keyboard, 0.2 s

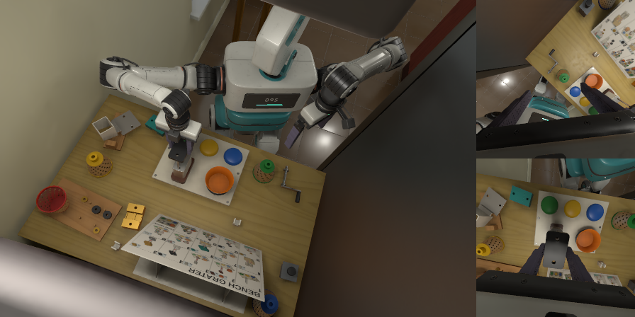R -71 950 455, 1 100 0, 95 -1 -32, 54. L 319 812 461, 0 100 0, -81 0 -58, 128. Base. Camera 1171, 12 91 40, 99 -13 0

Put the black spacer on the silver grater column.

R> f3 s1 x11
